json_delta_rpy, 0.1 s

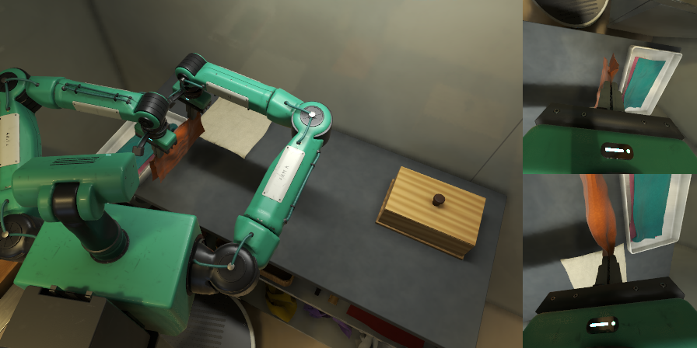R 596 0 191, 7 18 -98, 34 92 19, 2. L 433 61 191, 6 17 -98, 35 92 18, 2. Base. Camera -203 -361 1132, 54 9 -84, 16 -99 -1

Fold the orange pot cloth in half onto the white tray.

{"right": {"position": {"x": 4.9, "y": 10.9, "z": 0.2}, "rotation": {"roll": 0.8, "pitch": -0.1, "yaw": 0.0}}, "left": {"position": {"x": 4.1, "y": 11.5, "z": -0.4}, "rotation": {"roll": 0.1, "pitch": -0.6, "yaw": 0.0}}}
